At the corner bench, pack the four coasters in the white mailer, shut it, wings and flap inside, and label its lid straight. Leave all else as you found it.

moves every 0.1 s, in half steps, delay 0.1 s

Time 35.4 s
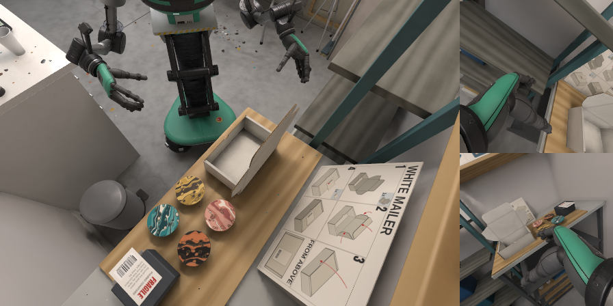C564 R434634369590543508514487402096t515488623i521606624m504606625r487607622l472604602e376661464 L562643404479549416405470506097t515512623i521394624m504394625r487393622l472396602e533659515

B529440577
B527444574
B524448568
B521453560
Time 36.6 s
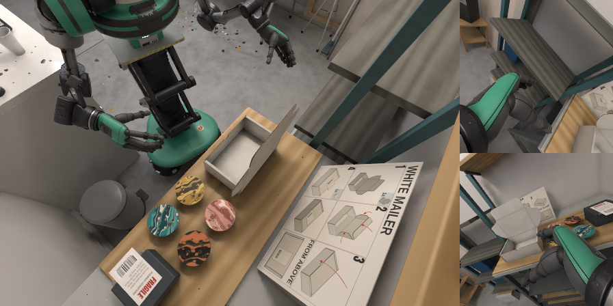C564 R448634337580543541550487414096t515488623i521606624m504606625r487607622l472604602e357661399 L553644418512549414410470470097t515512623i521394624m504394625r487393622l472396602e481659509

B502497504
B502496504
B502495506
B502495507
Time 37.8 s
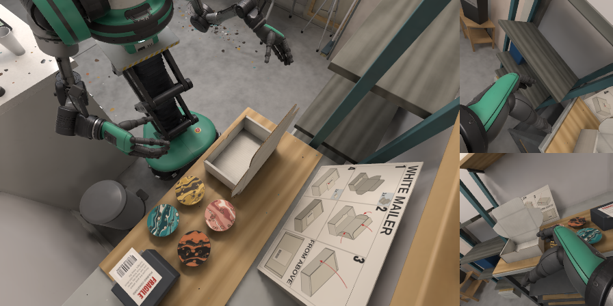C564 R452634332577543547556488418096t515488623i521606624m504606625r487607622l472604602e357661388 L551644420518549415412470464097t515512623i521394624m504394625r487393622l472396602e473659506

B504490513
B504490513
B504490513
B504490513
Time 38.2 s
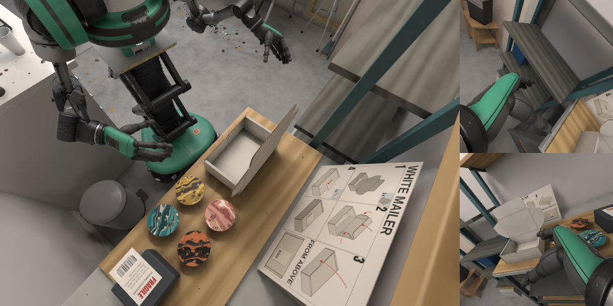C564 R454634329575543550560488421096t515488623i521606624m504606625r487607622l472604602e357661380 L550644421522549416413470460097t515512623i521394624m504394625r487393622l472396602e467659503

B504490513
B504490512
B504490512
B504490512
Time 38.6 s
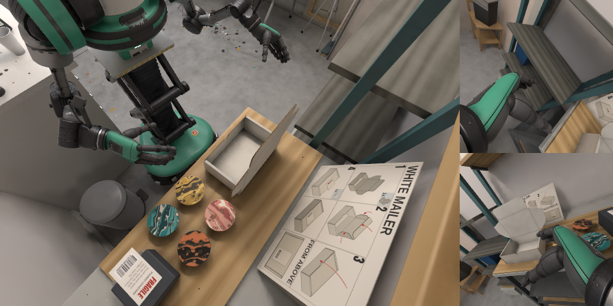C564 R456634327574543552562487423096t515488623i521606624m504606625r487607622l472604602e358661376 L549643422524549416415470457097t515512623i521394624m504394625r487393622l472396602e464659502

B504491512
B503492511
B503492510
B503492509
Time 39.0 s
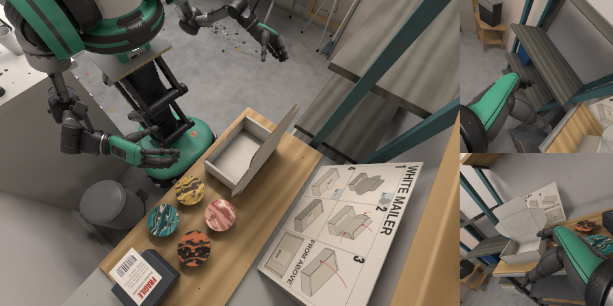C564 R458634324572543555565488425096t515488623i521606624m504606625r487607622l472604602e358661370 L548644423527549417416470454097t515512623i521394624m504394625r487393622l472396602e460659500

B503493508
B502494507
B502495507
B502496506
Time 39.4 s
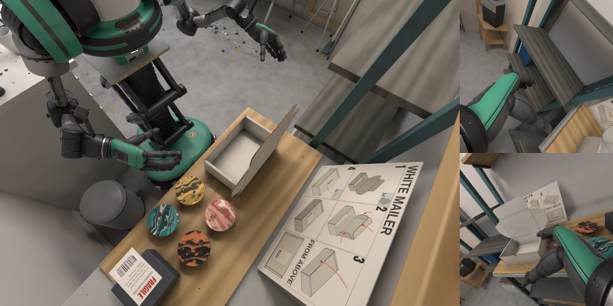C564 R460634323571543556566488426096t515488623i521606624m504606625r487607622l472604602e358661366 L547644423529549418417470452097t515512623i521394624m504394625r487393622l472396602e457659498

B502497505
B501497503
B501498502
hold
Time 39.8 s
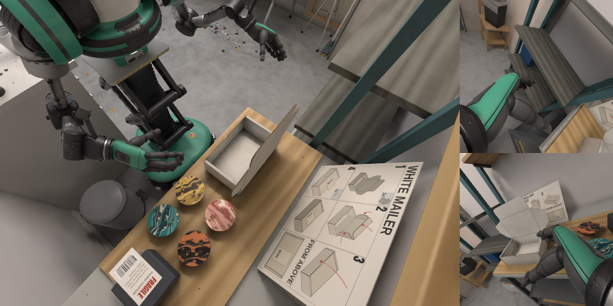C564 R461634322570543557567488427096t515488623i521606624m504606625r487607622l472604602e359661364 L546644423530549418418470451097t515512623i521394624m504394625r487393622l472396602e456659497

hold
hold
hold
hold
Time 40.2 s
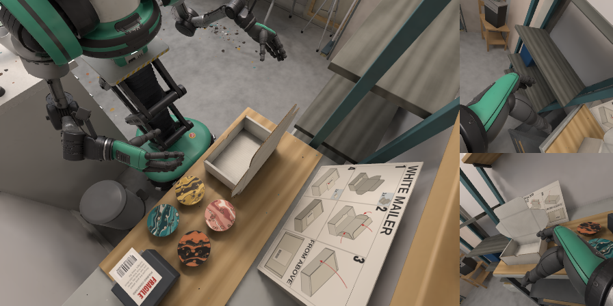C564 R461634322570543557567487427096t515488623i521606624m504606625r487607622l472604602e359661363 L546644424530549418418470451097t515512623i521394624m504394625r487393622l472396602e456659497

hold
hold
hold
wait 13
R500492500e493492496 L500494500e492504480
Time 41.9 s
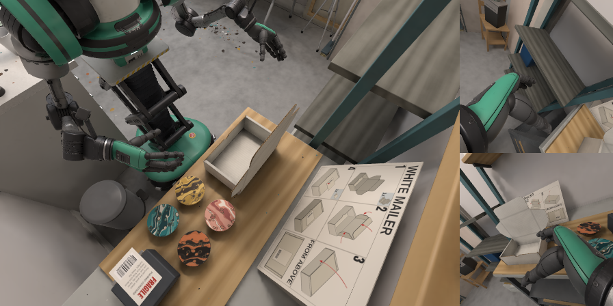C564 R461634322570543557567487427096t515488623i521606624m504606625r487607622l472604602e359661363 L546644424530549418418470451097t515512623i521394624m504394625r487393622l472396602e456659497

R500478500e482472490 L499478502e480504451
R497462501e475452486 L499462502e473492434
R497450501e475442486 L498450499e477480429
R498444499e478440482 L498446499e483472431
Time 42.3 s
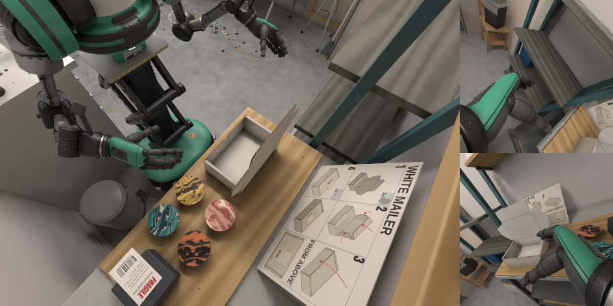C564 R461628322570543557567488427096t515488623i521606624m504606625r487607622l472604602e356656361 L546637424530549418418470452097t515512623i521394624m504394625r487393622l472396602e453659488

R500452500e483444488 L500452500e483466444
R502458501e484446492 L502460501e483462450
R502462501e484446492 L502464501e479462449
R501472498e482448496 L500474500e472460451
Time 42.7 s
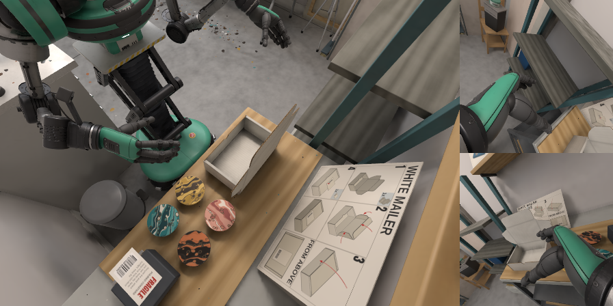C564 R461617322570543557567488427096t515488623i521606624m504606625r487607622l472604602e352644358 L546627424530549418418470452097t515512623i521394624m504394625r487393622l472396602e450652476

Re484466499 Le474474456
R500500500
hold
hold
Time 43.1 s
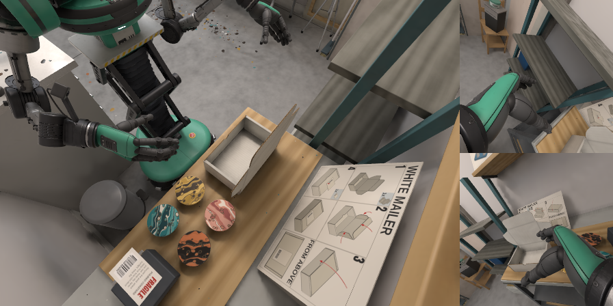C564 R461616322570543557567488427096t515488623i521606624m504606625r487607622l472604602e349636358 L546625424530549418418470452097t515512623i521394624m504394625r487393622l472396602e445646467

hold
hold
Li499500500m500507500r500502500
Li497500500m500533494r500520501l501508504
Li495500500m501556473r501552487l503537506
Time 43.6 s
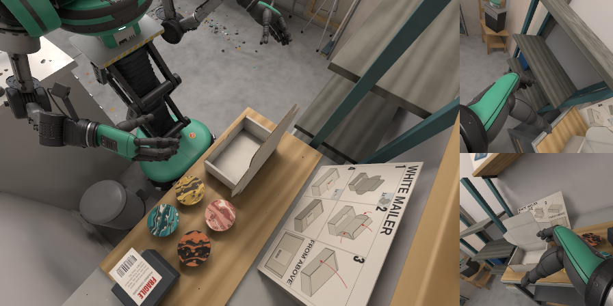C564 R461615322570543557567488427096t515488623i521606624m504606625r487607622l472604602e349637357 L546625424530549418418470452097t515512623i521394624m504395625r487393622l472396602e445647467

Li495500500m502552457r502563458l507561486
Lm502529460r502543447l506555457
Lm501509477r502516460l505528453
Lm501503491r501502486l501504471
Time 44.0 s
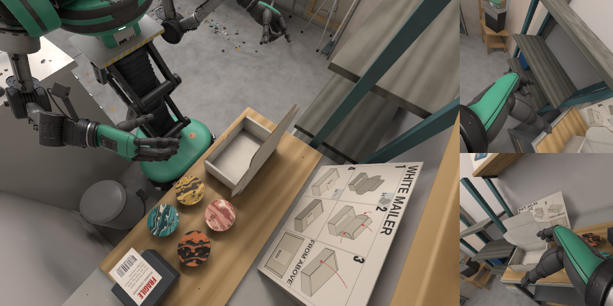C564 R461615322570543557567488427096t515488623i521606624m504606625r487607622l472604602e349637357 L546625424530549418418470452073t515512623i516395624m506455586r489459585l478457590e445647467

Lm500500494r500500498l500499491
Lr500500498l500499497
Lr500499496
Ll500500499
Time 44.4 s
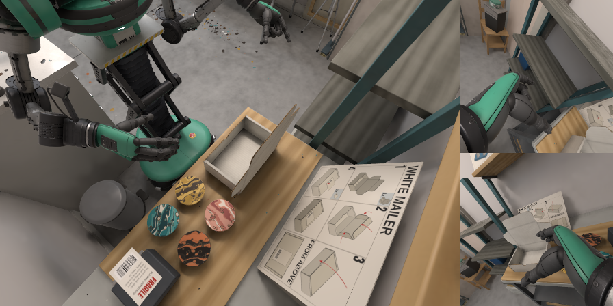C564 R461615322570543557567488427096t515488623i521606624m504606625r487607622l472604602e349637357 L546625424530549418418470452072t515512623i515395624m506456575r490460570l479461561e445647467

Ri498500500m500487500r500495501
Ri496500500m500461491r500472499l501485506
Ri495500500m501443468r501440477l505454502
Rm502453453r502441452l507436478
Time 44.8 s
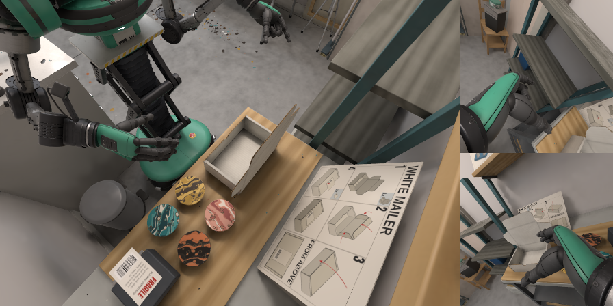C564 R461615322570543557567488427095t515488623i519606624m504591625r487598623l472602604e349637357 L546625424530549418418470452072t515512623i515395624m506456574r490460566l479461560e445647467

Ri498500500m502476459r504465447l506452454
Rr502491467l504480458
Rr500500488l501499477
Rl501500495
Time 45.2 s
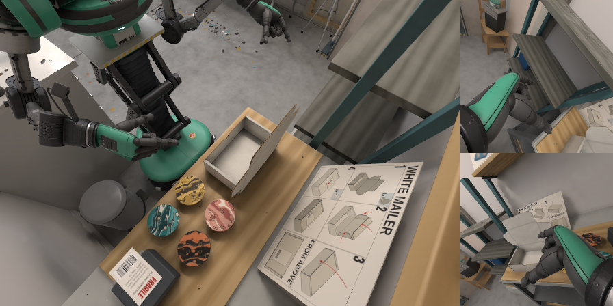C564 R461615322570543557567488427072t515488623i516605624m506544576r490540569l478538567e349637357 L546625424530549418418470452072t515512623i515395624m506456574r490460566l479461560e445647467

Rr500500498l501500498
Rr500500499l501500498
Rl500500499
Rl500501499
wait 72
R504506493487494506500 L497496482504508487500e498500533
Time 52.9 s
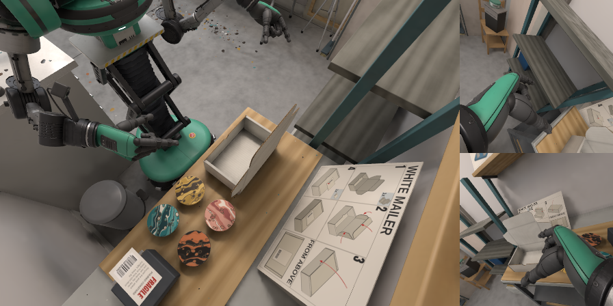C564 R461615322570543557567488427072t515488623i516605624m506543575r490540566l479539560e349637357 L546625424530549418418470452072t515512623i515395624m506456574r490460566l479461560e445647467

R510514489473488512500 L495492465506516475500e498496569
R513518485468484515500 L493492456506520468500e504492585
R513518485468484515500 L493490456504520468500e512486586
R513518487468484515500 L493492456505520466500e521482583
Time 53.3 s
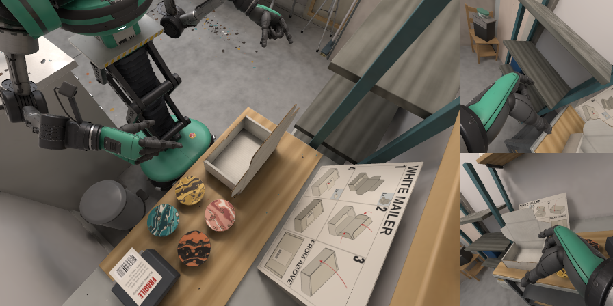C564 R462618320563556555573482435072t515488623i516605624m506543575r490540566l479539560e351634351 L546624417530548417410484459072t515512623i515395624m506456574r490460566l479461560e446646478

R513516487468486515500 L493490456507520466500e521482564
R513516487468486515500 L493492456506520468500e512490529
R511518487466486514500 L493492456506520468500e504496508
R511520487468484513500 L493492456504520468500e508498509
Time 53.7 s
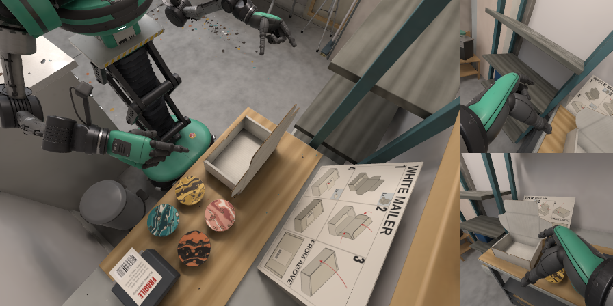C564 R465622317550574545582476448072t515488623i516605624m506543575r490540566l479539560e353630343 L544622408529545415404508472072t515512623i515395624m506456574r490460566l479461560e449643491

R513518487468484513500 L493490456505520466500e518496514
R514518488468486515500 L493492456507520466500e524494516
R512518489468486515500 L495492458506518468500e529492516
R512518489468486515500 L494492460506518468500e533490515
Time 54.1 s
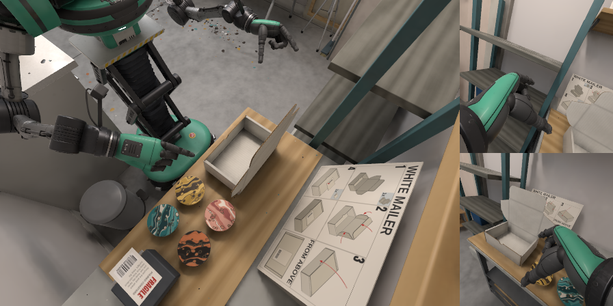C564 R467627313538587531590474464072t515488623i516605624m506543575r490540566l479539560e356626337 L543620398527542413406532487072t515512623i515395624m506456574r490460566l479461560e453642493

R512518489466486514500 L492492460506520468500
R512518489466486514500 L492492460509518467500
R512518489468484513500 L492492461509516467500
R512520489468484513500 L492494461509516467500
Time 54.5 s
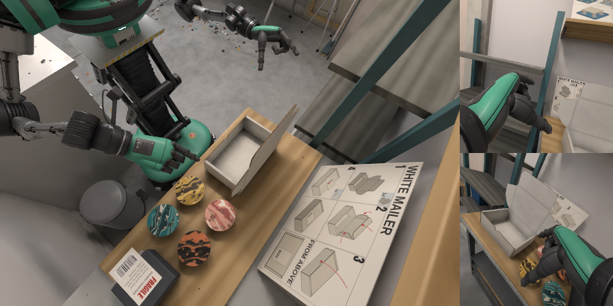C564 R469632310526596512595477480072t515488623i516605624m506543575r490540566l479539560e359623333 L541619389525541412416554502072t515512623i515395624m506456574r490460566l479461560e460640496

R512520489468486515500 L492492461509518467500
R511520491468486515500 L492492461511518468500
R511520491468484513500 L491492463511518468500
R511522493468484513500 L491492463509516467500
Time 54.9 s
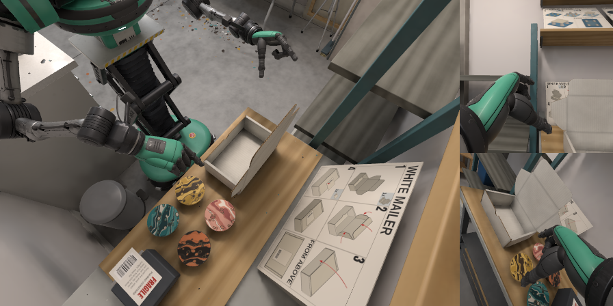C564 R471636307515598491599484496072t515488623i516605624m506543575r490540566l479539560e363620330 L539618381524542412432572516072t515512623i515395624m506456574r490460566l479461560e469637497

R510520495468486515500 L491492463509516467500
R508522496468486515500 L492494461511516468500
R508524494468486513500 L492494461511518468500
R509542492480490508500 L491492463508518469500
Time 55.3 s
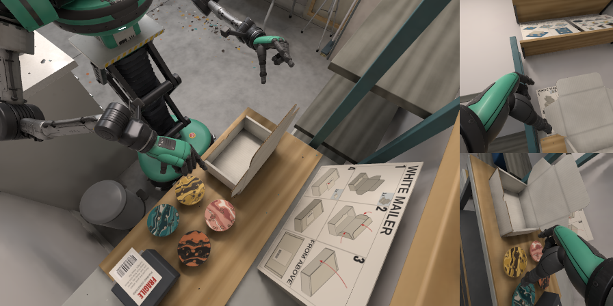C564 R473642305507594467599497511072t515488623i516605624m506543575r490540566l479539560e367619328 L537616372524543413457585530072t515512623i515395624m506456574r490460566l479461560e483631496

R508558490 L491492463508518469500
R504570495498500499500 L489492463511516468500
R501568498498500499500 L490492465510516470500
R498544499 L494494479506510481500
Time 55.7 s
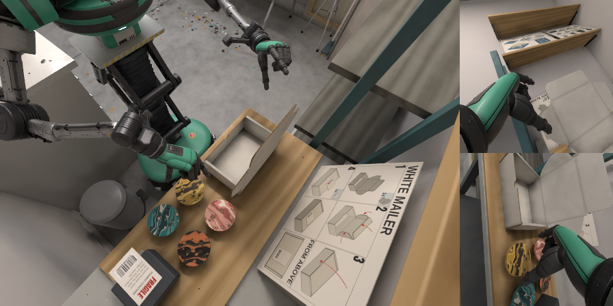C564 R474652303505592461599500514072t515488623i516605624m506543575r490540566l479539560e367621330 L536615365523544413479589539072t515512623i515395624m506456574r490460566l479461560e491626494

L498498493
R499500502
hold
hold
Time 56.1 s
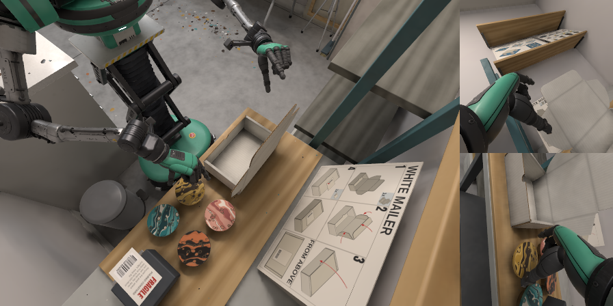C564 R474658303505592461599500514072t515488623i516605624m506543575r490540566l479539560e366623331 L535615362523544413488590543072t515512623i515395624m506456574r490460566l479461560e494624493

hold
hold
L500498500
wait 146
R499514496
R499528491
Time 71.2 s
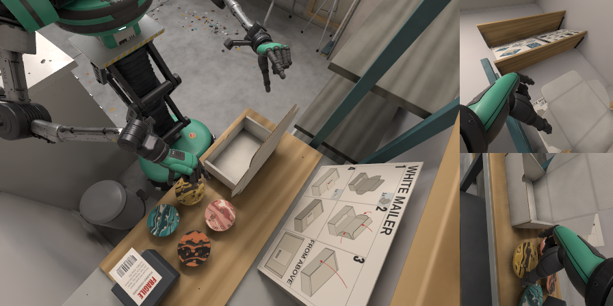C564 R474658303505592461599500514072t515488623i516605624m506543575r490540566l479539560e366623331 L535615362523544413488590543072t515512623i515395624m506456574r490460566l479461560e495624493

R499534491
R499528491
R501522492
R500518494
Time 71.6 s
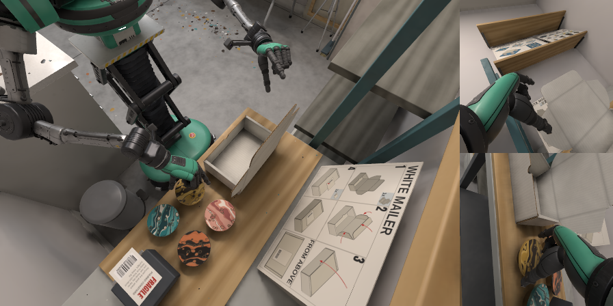C564 R474665301505592461599500514072t515488623i516605624m506543575r490540566l479539560e366624332 L535615362523544413488590543072t515512623i515395624m506456574r490460566l479461560e495624493

R501512496
hold
hold
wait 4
Rt500503501i500498501
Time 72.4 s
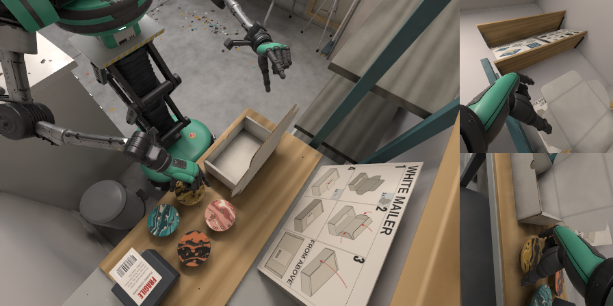C564 R474667300505592461599500514072t515488623i516605624m506543575r490540566l479539560e367624333 L535615362523544413488590543072t515512623i515395624m506456574r490460566l479461560e495624493

Rt500508501i500492501
Rt500502501i500498501
Rt500507502i500494502m500500498r500500499l500500498
Rt500514502i500486502m500500497r500500497
Rt500518502i500481503m500500497l501500497
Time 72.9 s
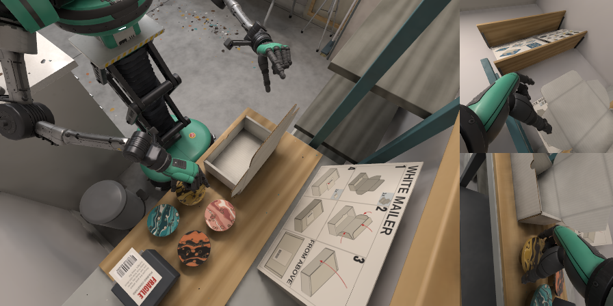C564 R474667300505592461599500514064t515493625i516600626m506543574r490540566l479539559e367624333 L535615362523544413488590543072t515512623i515395624m506456574r490460566l479461560e495624493

Rt500517502i500484502m500500497r500500497
Rm500500497r500500497l501501497
Rm500500497r500500497
Rm500500497r500500497l500500498
Rm500500497r500500497l500500498
hold
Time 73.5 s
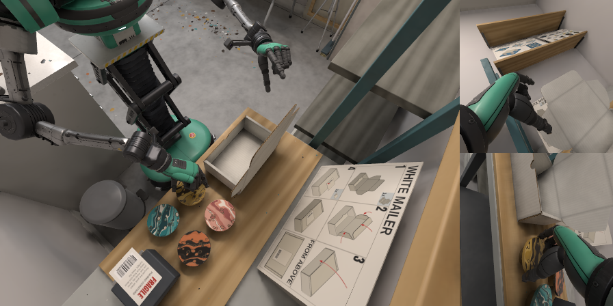C564 R474667300505592461599500514061t515495625i515598626m506544568r490540560l479540555e367624333 L535615362523544413488590543072t515512623i515395624m506456574r490460566l479461560e495624493

Rm500500497r500501497l500501498
hold
hold
Rm500501498r500501499l500501498
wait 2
Rr499502499
hold
R500486500
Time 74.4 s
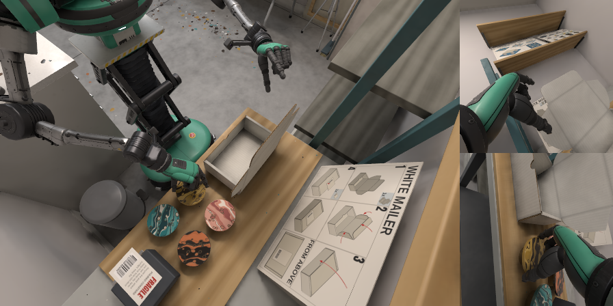C564 R474667300505592461599500514061t515495625i515598626m506545563r490542556l478542551e367624333 L535615362523544413488590543072t515512623i515395624m506456574r490460566l479461560e495624493

R500464500
R500438500
R501414503
R515416511500494500500
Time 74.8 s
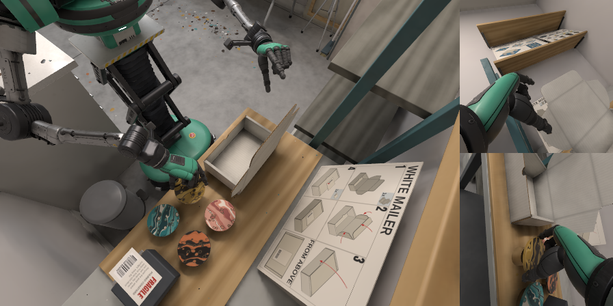C564 R474655300506592461599500514061t515495625i515598626m506545563r490543556l478542551e367622330 L535615362523544413488590543072t515512623i515395624m506456574r490460566l479461560e495624493

R536438526500486500500
R554464541500476500500
R568482550500470500500
R576492557500466500500
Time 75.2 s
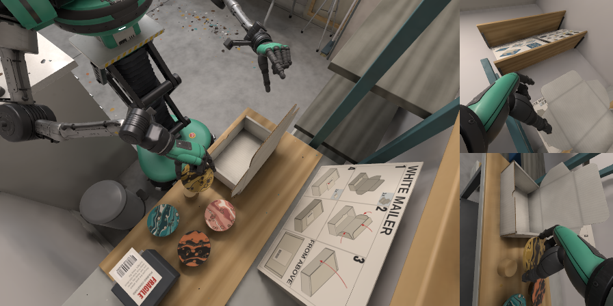C564 R483646306510592462597500526061t515495625i515598626m506545563r490543556l478542551e373620328 L535615362523544413488590543072t515512623i515395624m506456574r490460566l479461560e494624493

R579498560500464500500
R579498560500464500500
R579498560500464500500
R576502558500464500500
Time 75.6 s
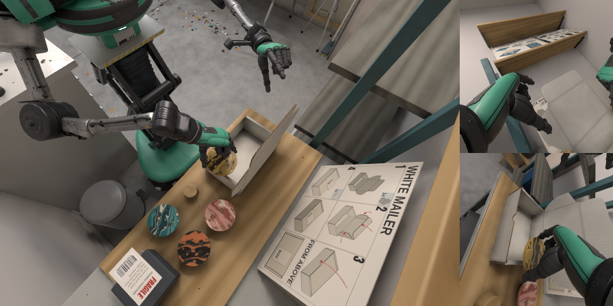C564 R500646319519592466587501550061t515495625i515598626m506545563r490543556l478542551e388619330 L535615362523544413488590543072t515512623i515395624m506456574r490460566l479461560e494624493

R571510553501464498500
R559526545501470498500
R544550533500482500500
R527572519500492500500 L498498499
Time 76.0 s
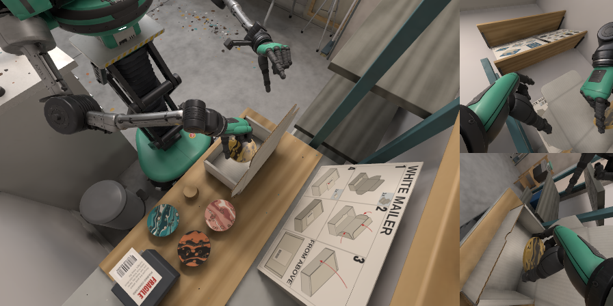C564 R514650330527592471573501569061t515495625i515598626m506545563r490543556l478542551e403617334 L535615362523544413488590543072t515512623i515395624m506456574r490460566l479461560e494624493

R512586508
R501582503
R496562499
R498540499
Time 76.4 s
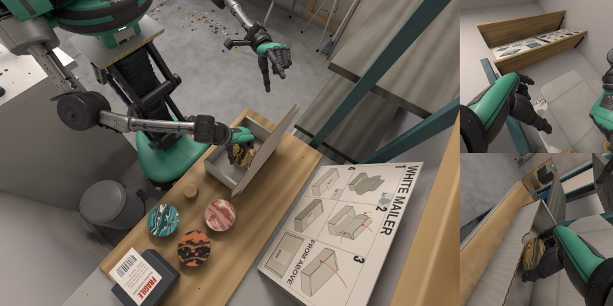C564 R517667331527592472571501570061t515495625i515598626m506545563r490543556l478542551e407620339 L535615362523544413488590543072t515512623i515395624m506456574r490460566l479461560e495624493

R498530499
R500520500
L500500500
Rt499516502
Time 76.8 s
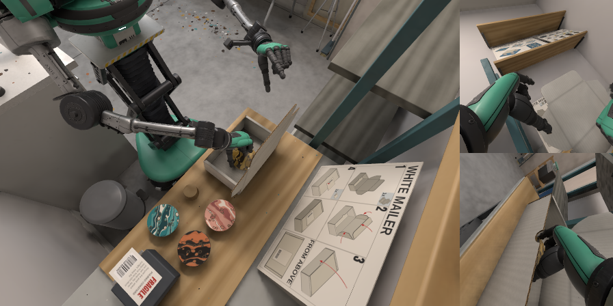C564 R517672331528592472571500570061t515495625i515598626m506545563r490543556l478542551e407622341 L535614362523544413488590543072t515512623i515395624m506456574r490460566l479461560e495624493

R498504499500500500500
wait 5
R500500500500500500500
hold
hold
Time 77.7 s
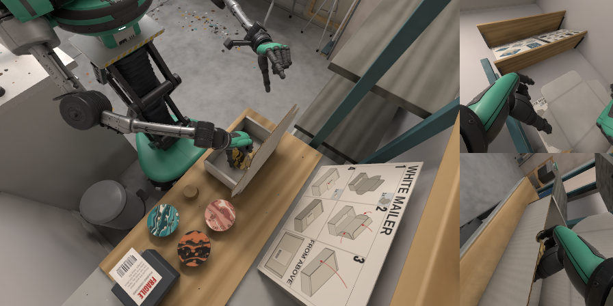C564 R517672331528592472571500570061t515495625i515598626m506545563r490543556l478542551e406622341 L535615362523544413488590543072t515512623i515395624m506456574r490460566l479461560e495624493

hold
R500498500
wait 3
R500500500t500513502i501488502
Rt500505501i500495501
Rt500499500i500501500
Rt500499500
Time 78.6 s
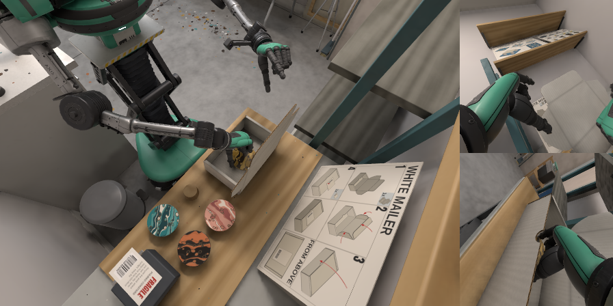C564 R517672331528592472571500570063t515494625i515599626m506545563r490543556l478542551e406622341 L535615362523544413488590543072t515512623i515395624m506456574r490460566l479461560e495624493

Rt500499500i500501500
Rt500498500i500502500
Rt500496499i500505499m500500501
Rt500496499i500505499m500499505r500499502l500499501
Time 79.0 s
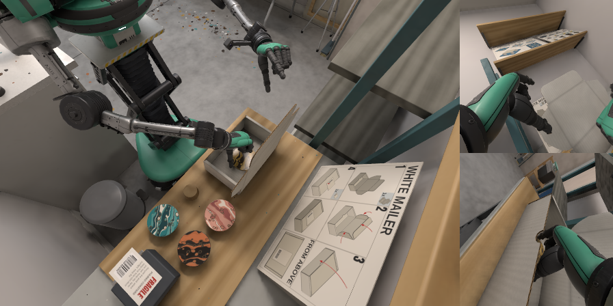C564 R517672331528592472571500570066t514492624i515601625m506545563r490543556l478542551e406622341 L535615362523544413488590543072t515512623i515395624m506456574r490460566l479461560e495624493

Rm500498507r500498506l501498505
Rt501498499m500499507r500499505l500499504
Rm500500506r500497505l501499506
Rm500501504r500498504
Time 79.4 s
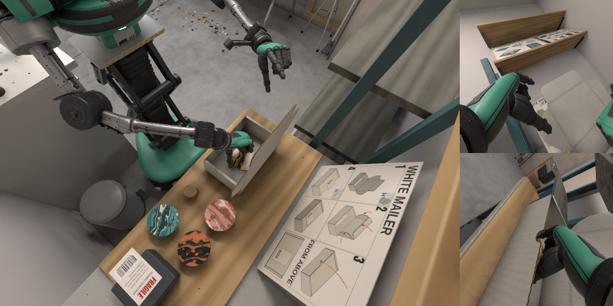C564 R517672331528592472571500570069t515489623i515604624m506543570r490541561l478540555e406622341 L535615362523544413488590543072t515512623i515395624m506456574r490460566l479461560e495624493

Rt500499500i500502499l501499504
R500492500l500500502
R498480499m500500501r500501501
R496448499r500501501l500500501
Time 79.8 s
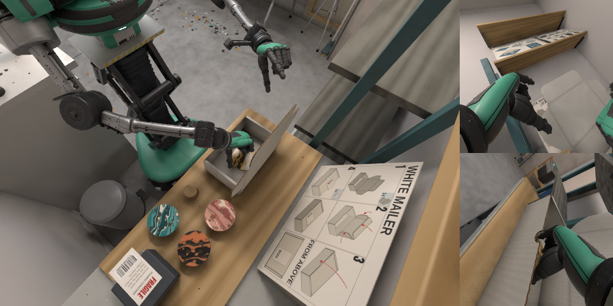C564 R517671331528592472571500570070t515487623i515602625m506544573r490539565l479539559e406622341 L535615362523544413488590543072t515512623i515395624m506456574r490460566l479461560e495624493

R492418498r500501501
R485400493
R475404487r500500501
R456424473499510502500
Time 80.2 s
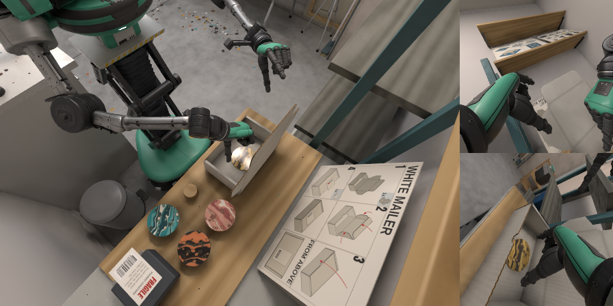C564 R514654330528592472571500570070t515488623i515602625m506544574r490540566l478539560e404619337 L535615362523544413488590543072t515512623i515395624m506456574r490460566l479461560e495624493

R436450458501522503500
R421476447502528501500
R415492445500526500500
R414500442500526500500
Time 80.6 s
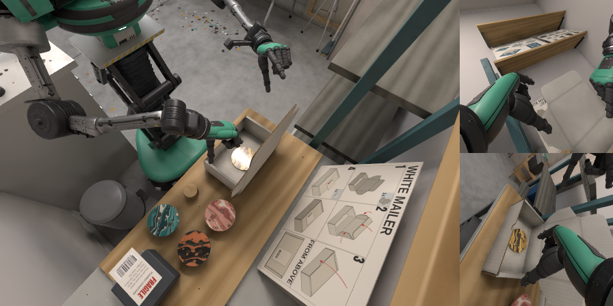C564 R500645321523592468581500559070t515488623i515602625m506544574r490540566l478539560e393619331 L535615362523544413488590543072t515512623i515395624m506456574r490460566l479461560e495624493

R416500443500526500500
R416502443500526500500
R416504441501524503500
R419510438501524503500
